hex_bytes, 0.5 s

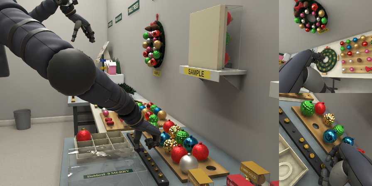R 24 365 828, 0 100 0, 81 0 58, 11, tips 17 29 106, 17 65 108, 7 43 74, -10 40 66, -22 39 60. L -292 -51 1285, 0 100 0, -73 0 -69, 96, tips 15 12 123, 21 -106 124, 4 -106 125, -13 -107 122, -28 -104 102. Base. Camera 377, 0 18 98, 100 0 0

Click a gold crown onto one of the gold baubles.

7FF8008A3800800832E798008208008017E6800800800800800800800800800800800800800800800800000800800800800800800800800800800800800800800800800800800
